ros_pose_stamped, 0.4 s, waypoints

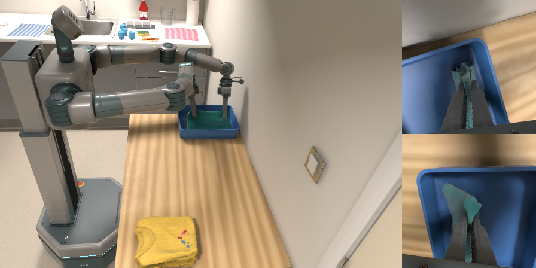R 640 119 888, 21 -12 -97, 17 98 -9, 9. L 807 95 888, 1 -36 -93, -16 -92 36, 9. Base. Camera 425 -1243 1798, 15 78 -61, 99 -13 8
right_pose: {position: {x: 0.6403, y: 0.1188, z: 0.8885}, orientation: {x: 0.081, y: 0.989, z: -0.053, w: 0.109}}
right_gripper: {position: 0.0091}
left_pose: {position: {x: 0.8074, y: 0.0945, z: 0.8880}, orientation: {x: 0.979, y: -0.080, z: 0.019, w: 0.185}}
left_gripper: {position: 0.0092}
base: {forward: 0.0000, left: 0.0000, turn_left: 0.000}

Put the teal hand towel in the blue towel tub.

right_pose: {position: {x: 0.6393, y: 0.1469, z: 0.8562}, orientation: {x: 0.035, y: 0.991, z: -0.064, w: 0.111}}
right_gripper: {position: 0.0054}
left_pose: {position: {x: 0.8080, y: 0.1361, z: 0.8560}, orientation: {x: 0.986, y: -0.033, z: 0.029, w: 0.158}}
left_gripper: {position: 0.0051}
base: {forward: 0.0000, left: 0.0001, turn_left: 0.000}
